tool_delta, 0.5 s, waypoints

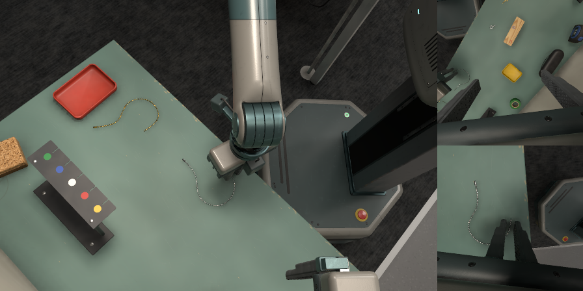R 138 830 256, 0 100 0, 86 0 51, 16. L 174 530 -42, 0 100 0, 3 0 -100, 128. Camera 1663, 12 93 35, 99 -13 0

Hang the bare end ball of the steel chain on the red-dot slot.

R500500501 L500500500500500500500
